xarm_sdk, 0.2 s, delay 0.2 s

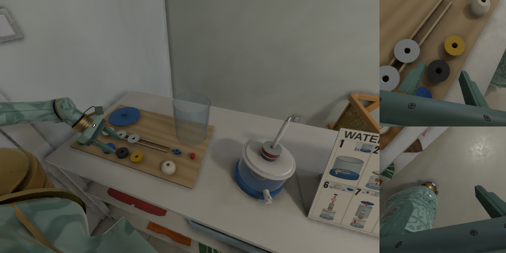R 297 -386 737, 0 0 -100, -13 -99 0, 110. L 308 544 861, 35 -45 -82, -79 -61 0, 61. Base. Head 36 42. Camera 150 49 1338, 60 44 -67, 59 -81 0
right.set_servo_cartesian([296.8, -385.8, 737.0, 179.8, 0.1, -7.8])
right.set_gripper_position(850)
left.set_servo_cartesian([307.5, 543.6, 860.7, -179.9, -34.8, -52.7])
left.set_gripper_position(473)
base.move(0.0, 0.0, 0.0)
head.move(36.2, 42.3)

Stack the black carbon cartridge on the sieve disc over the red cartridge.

right.set_servo_cartesian([296.5, -385.9, 736.3, 179.8, 0.2, -7.7])
left.set_servo_cartesian([298.3, 563.0, 854.6, -179.9, -34.3, -53.2])
head.move(36.1, 42.4)
